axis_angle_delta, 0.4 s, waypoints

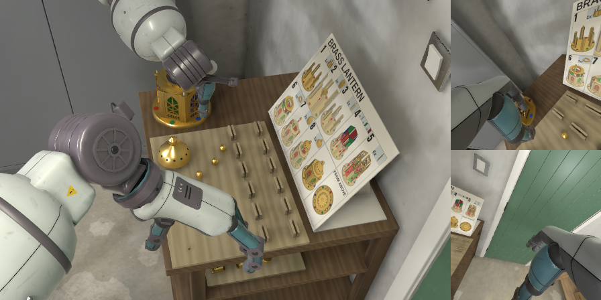R 492 -488 429, 0 -1 -100, 90 -44 0, 119, tips 21 -14 152, 30 130 154, 6 130 155. L 672 81 149, 1 2 -100, -40 -92 -2, 25, tips 21 -26 154, 22 -88 155, 9 -54 93. Base. Camera 382 -878 1109, 22 62 -75, 95 -32 2

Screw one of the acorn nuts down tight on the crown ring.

right position: 0.0 0.0 0.0; rotation: 0.89 -0.41 0.18 0.1; thumb: 0.0 0.0 0.0; middle: 0.0 0.0 0.0
left position: 2.5 -4.2 -3.8; rotation: -0.04 -0.01 1.00 13.7; gripper: 1.4; thumb: 0.0 -0.6 0.0; index: 0.0 0.4 0.0; middle: 0.0 0.0 0.1
base: 0.0 0.0 0.0
